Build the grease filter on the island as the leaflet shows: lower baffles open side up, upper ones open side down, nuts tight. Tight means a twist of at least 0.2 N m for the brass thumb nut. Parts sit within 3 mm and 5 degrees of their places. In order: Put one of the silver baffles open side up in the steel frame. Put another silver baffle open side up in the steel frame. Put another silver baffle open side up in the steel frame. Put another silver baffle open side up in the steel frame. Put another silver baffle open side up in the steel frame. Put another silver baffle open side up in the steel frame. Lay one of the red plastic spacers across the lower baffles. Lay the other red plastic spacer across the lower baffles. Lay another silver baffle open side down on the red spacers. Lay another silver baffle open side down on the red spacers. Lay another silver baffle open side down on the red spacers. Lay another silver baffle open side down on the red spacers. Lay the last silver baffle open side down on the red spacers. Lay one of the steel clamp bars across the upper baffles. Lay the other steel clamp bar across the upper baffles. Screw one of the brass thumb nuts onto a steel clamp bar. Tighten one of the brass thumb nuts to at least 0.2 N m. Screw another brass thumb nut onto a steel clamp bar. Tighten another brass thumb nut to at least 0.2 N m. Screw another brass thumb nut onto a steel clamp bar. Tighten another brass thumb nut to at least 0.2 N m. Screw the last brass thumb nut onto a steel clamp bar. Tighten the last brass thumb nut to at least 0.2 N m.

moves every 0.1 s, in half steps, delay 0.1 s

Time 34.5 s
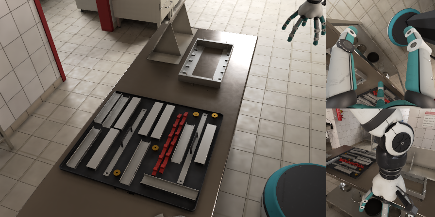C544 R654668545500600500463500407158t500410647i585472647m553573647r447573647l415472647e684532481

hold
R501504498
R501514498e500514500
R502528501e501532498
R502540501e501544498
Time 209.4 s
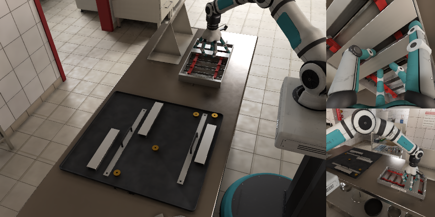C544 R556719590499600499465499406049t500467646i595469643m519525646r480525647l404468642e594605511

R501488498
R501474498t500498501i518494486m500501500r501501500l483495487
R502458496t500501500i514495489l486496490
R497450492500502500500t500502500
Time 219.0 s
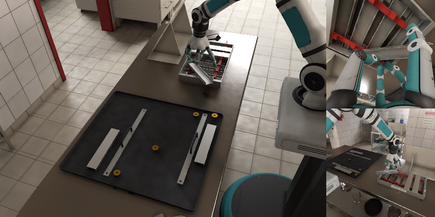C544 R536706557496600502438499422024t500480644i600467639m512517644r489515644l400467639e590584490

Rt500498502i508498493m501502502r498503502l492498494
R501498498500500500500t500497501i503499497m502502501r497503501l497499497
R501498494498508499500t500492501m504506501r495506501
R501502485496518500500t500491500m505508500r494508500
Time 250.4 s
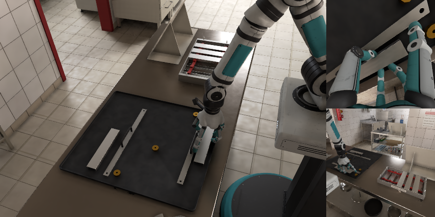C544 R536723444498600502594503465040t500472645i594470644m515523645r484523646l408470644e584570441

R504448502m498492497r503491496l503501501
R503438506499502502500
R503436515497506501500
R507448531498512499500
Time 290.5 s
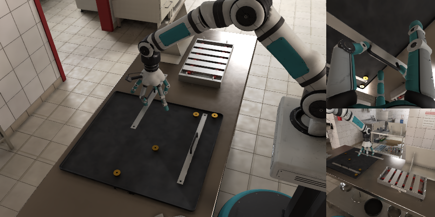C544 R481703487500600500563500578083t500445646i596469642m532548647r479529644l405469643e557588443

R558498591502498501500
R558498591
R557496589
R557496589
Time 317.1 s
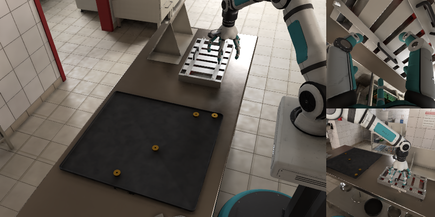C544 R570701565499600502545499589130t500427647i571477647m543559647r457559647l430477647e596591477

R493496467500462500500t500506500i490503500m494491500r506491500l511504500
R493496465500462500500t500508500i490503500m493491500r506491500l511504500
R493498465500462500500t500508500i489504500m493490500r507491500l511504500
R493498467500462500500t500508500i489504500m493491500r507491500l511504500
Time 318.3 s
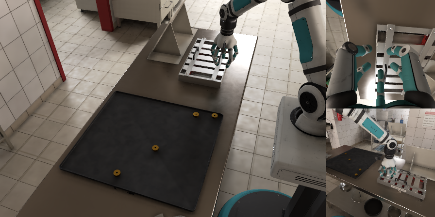C544 R564701543499600500459499591054t500458647i532490647m519525647r482525647l470490647e595580465

R494496468500462500500t500511500i494502500m497496500r502497500l504501500
R493498467500462500500t500511500m499498500
R493498467500462500500t500502499i493502498m496494498r504495498l506502498
R493498467500462500500t500501500i498500500m500499500r501499500l501500500
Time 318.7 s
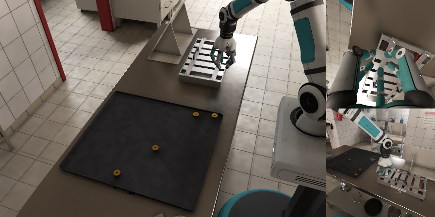C544 R563701537499600500436499576038t500471647i525492647m515521647r484521647l475492647e595577461

R493498465500464500500t500502500
R493498465500464500500t500503500i497501499m498498499r502498499l503501499
R493498467500462500500t500508497i490503495m494492495r506491495l510503495
R494498468500462500500t500501500i501500500m500501500r499501500l499500500
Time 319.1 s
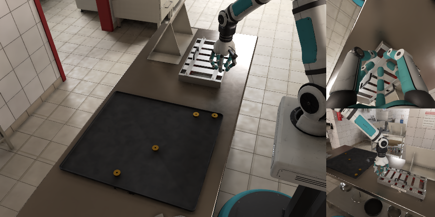C544 R561701530499600500419499559035t500473646i523492647m515519647r486520646l477492646e595575458

R494498468500462500500t500500501l496499502
R493498467500462500500
R493498467500462500500m502503501
R493498467500464500500
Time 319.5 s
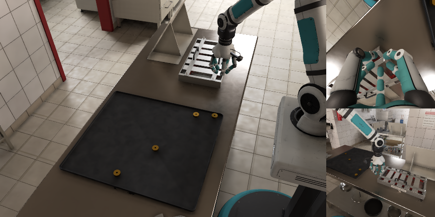C544 R559701523499600500404499530034t500474647i523492646m514520646r485520646l476492646e594572453

R493498467500464500500
R493498467500462500500
R494498468500462500500
R494498468500462500500
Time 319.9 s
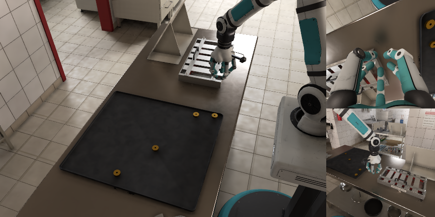C544 R557701516499600500400499502035t500474647i524492647m515521646r485521646l476492647e594570449

R494498468500462500500
R494500468500464500500
R493498467500464500500
R493498467500462500500
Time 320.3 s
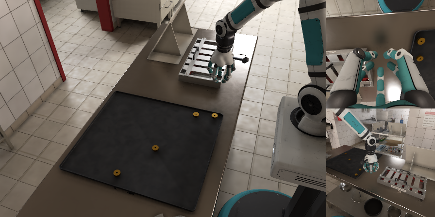C544 R556701509500600500403500474035t500474647i524492647m515521646r485521646l476492647e594568446

R494498468500462500500
R494498468500462500500
R493498467500462500500
R493500467500464500500
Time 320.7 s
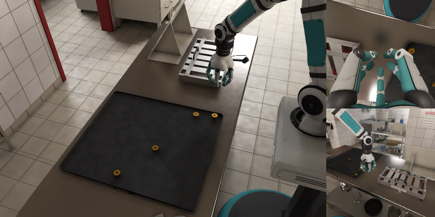C544 R554701503500600500413500451035t500474647i524492647m515521646r485521646l476492647e595567443

R492498469500464500500
R494498468500462500500
R494498468500462500500
R494500468500462500500
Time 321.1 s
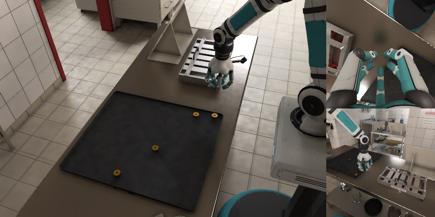C544 R552701495500600500433500426035t500474647i524492647m515521646r485521646l476492647e595565438

R493498469499462502500
R494498468499464502500
R494498468500464500500
R493500467500462500500
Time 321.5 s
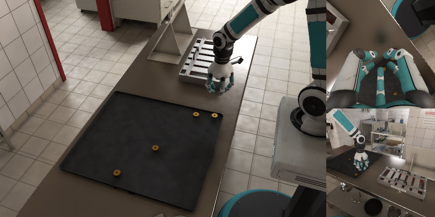C544 R551701489500600500453500412035t500474647i524492647m515521646r485521646l476492647e596564436

R493500467500462500500
R493498469500462500500
R493502469500462500500
R493510469500464500500
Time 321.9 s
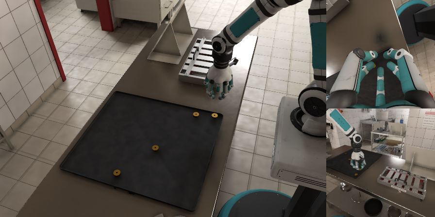C544 R548701481500600501483501401035t500474647i524492647m515521646r485521646l476492647e596563432

R494522468500464500500
R494534468497464501500
R493538474499466502500
R496536478500472500500
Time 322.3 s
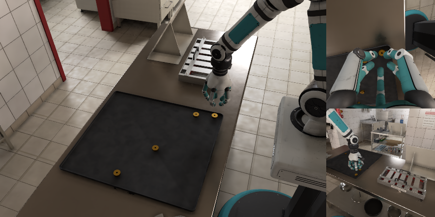C544 R547707475500600500511500401035t500474647i524492647m515521646r485521646l476492647e592565433

R499524484500482500500
R499510493
R501500498499498502500
hold
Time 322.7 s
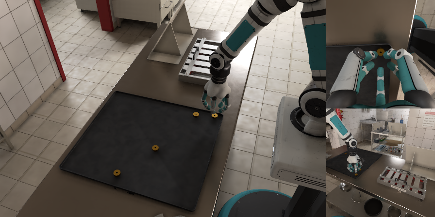C544 R546712472500600500522500402035t500474647i524492647m515521646r485521646l476492647e590565434

hold
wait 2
R502500501
R503500504
R503500504
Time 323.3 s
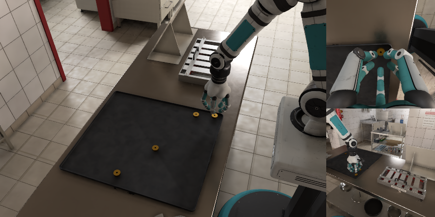C544 R546712472500600500522500402035t500474647i524492647m515521646r485521646l476492647e590566434

hold
hold
R502502496500496500500
R501504494500494500500
hold
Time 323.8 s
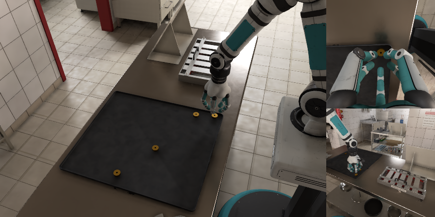C544 R546712472500600500524500403035t500474647i524492647m515521646r485521646l476492647e590566434

R501500498
hold
hold
R502520501
R504538502
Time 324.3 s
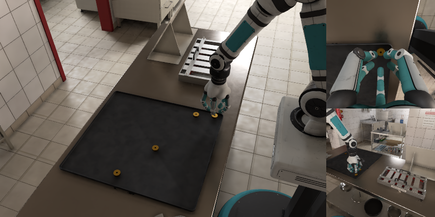C544 R546713472500600500525500403035t500474647i524492647m515521646r485521646l476492647e590566434

R504538502500502500500
R503526499
R503518499
R503516499
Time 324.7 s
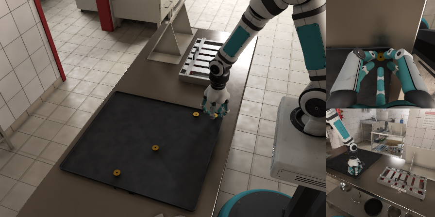C544 R546720472500600500524500403035t500474647i524492647m515521646r485521646l476492647e584569439

R502512501
R503508499
R501508498
R500510496
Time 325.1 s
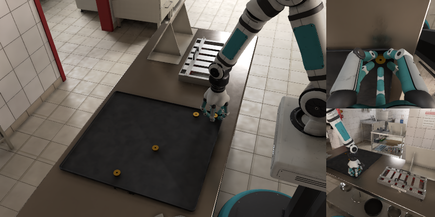C544 R546723472500600500524500403035t500474647i524492647m515521646r485521646l476492647e583570440

R500508496
R500504496
hold
hold
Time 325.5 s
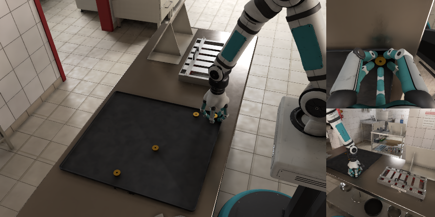C544 R546725471500600500524500403035t500474647i524492647m515521646r485521646l476492647e581571441

Rt500502500i498501500m499499500r500499500l502500500
Rt500505500i495502500m497496500r503497500l505501500
Rt500505500r505494500
Rt500505500i494501500m497496500r503497500l505502500
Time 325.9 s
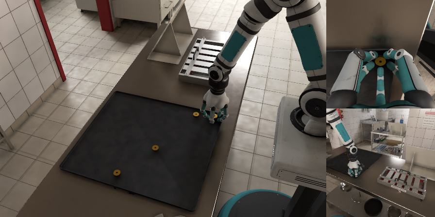C544 R546725471500600500524500403031t500477647i522493647m513519647r486519646l478493647e581571441

Rt500505500i494501500m497496500r503496500l505502500
Rt500505500m497496500r502496500
Rt500504498i494502497m497496497r503496498l505502497
Rt500507495i489503493m494491493r506492494l511503493
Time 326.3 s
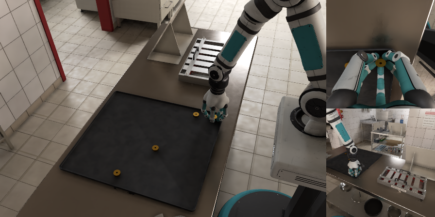C544 R546725471500600500524500403023t500481648i518494648m511516648r489515647l481494648e581571441

Rt500509494i486504491m493489492r507490493l514504492
Rt500508496i488503493m494490494r506492495l511504494
Rt500506497i490503495m495492496r504494496l509503495
hold
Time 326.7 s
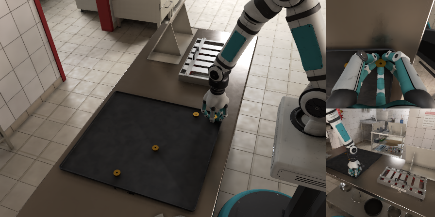C544 R546725471500600500524500403021t500481646i518495646m511516646r490514646l483494646e581571441

hold
R502490501i490503494m495491495
R504480502
R503464506
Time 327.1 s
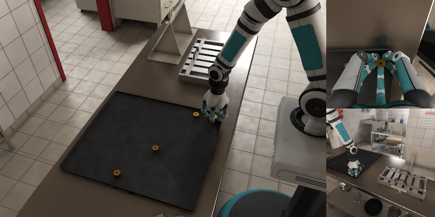C544 R546724471500600500524500403022t500481646i518495646m511516646r490515645l483494646e582570440

R504450513
R505442530
R507442547
R511452569
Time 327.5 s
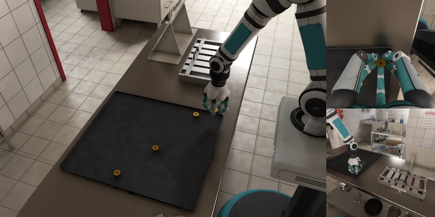C544 R546713476500600500524500403021t500481646i518495646m511516646r490515645l483494646e590566436

R511466587500498500500
R513482597
R514492602t500507496i489503494r505493496l510504494
R516498603i490502495r504494497l509504495
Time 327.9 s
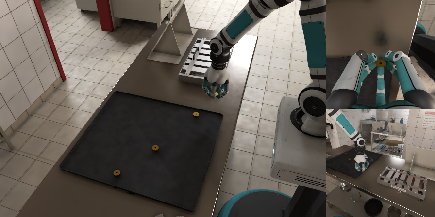C544 R548707492499600499524500403021t500481646i518495646m511516646r490515645l483494646e591567441

R514500602503498499500t500508496i488503494m494490494r505492496l510504494
R513500600t500506497i490503495m495491495r504493496l509503495
R513498592t500507497i489503495m495490495r505493496l510503495
R513502579t500506497i490503495m495491495r504493496l509503495
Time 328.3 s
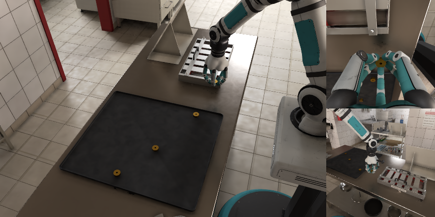C544 R551707514500600500525500403021t500481646i518495646m511516646r490515646l483494646e590573453

R510506564
R507506542
R504504522
R503500511
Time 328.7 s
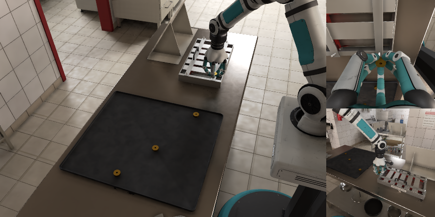C544 R553709529500600500525500403021t500481646i518494646m511516646r490515645l483494646e589579461

hold
hold
hold
hold
hold
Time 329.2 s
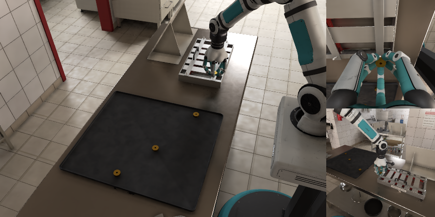C544 R553709530500600500525500403021t500481646i518494646m511516646r490515645l483494646e589579462

R500498496
hold
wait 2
R501500498
R497504496
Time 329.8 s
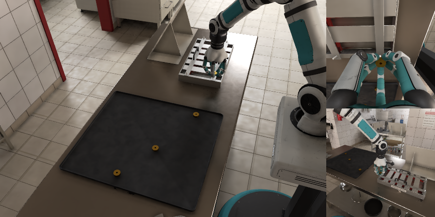C544 R553709530500600500525500403021t500481646i518494646m511516646r490515645l483494646e589579462

R495506497
R496508498
R501508498
R504508497
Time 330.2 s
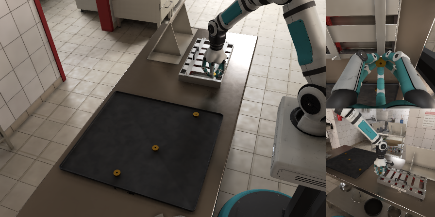C544 R552711529500600500525500403021t500481646i518494646m511516646r490515645l483494646e588580462

R503510499
R501510498i489503494m495490494r504494497l508503496
R501508498
R501506498
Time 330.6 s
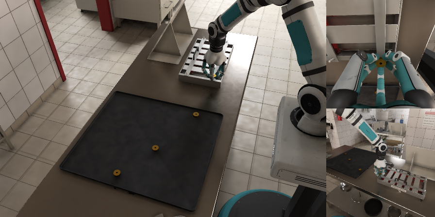C544 R552713529500600500525500403021t500481646i518494646m511515646r490515646l483494646e587581463

hold
R501500498
Rt500507496i489503494r505493496l509503495
Rt500508496i488503494m494489494l510503495
Rt500509496i487504493m493488493r506491495l512503494
R501498498500504500500t500510495i485504492m492487492r507490494l513504493
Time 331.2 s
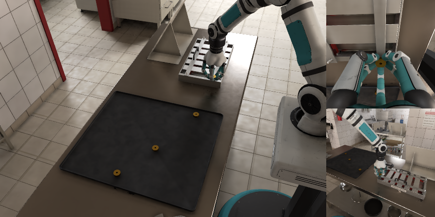C544 R552714529500600500525500403021t500481646i518494646m511515646r490515646l483494646e587582464

R501498498500538500500
R501500498500580500500
R503500499500602500500i485505492r506490494
R503498499500606500500
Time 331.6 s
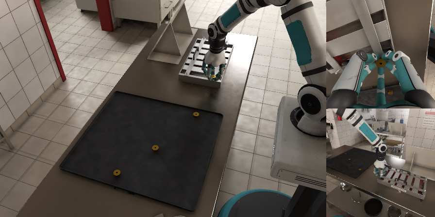C544 R552714529500600500477500403021t500481646i518494646m511515646r491515645l483494646e587582464

R503498499500606500500
R501500498500606500500
R502500496500606500500
R502498496500606500500
